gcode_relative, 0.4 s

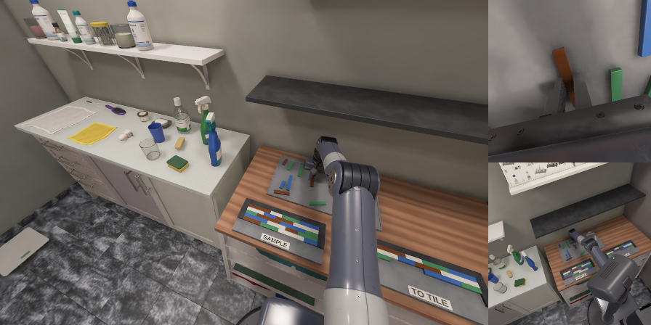R 724 117 843, 7 1 -100, -9 100 0, 15. Base. Camera 18 187 1535, 67 29 -69, 40 -92 0

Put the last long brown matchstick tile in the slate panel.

G91 G1 X-7.4 Y-8.8 Z18.0 A-0.1 B0.2 C2.0 S0.0
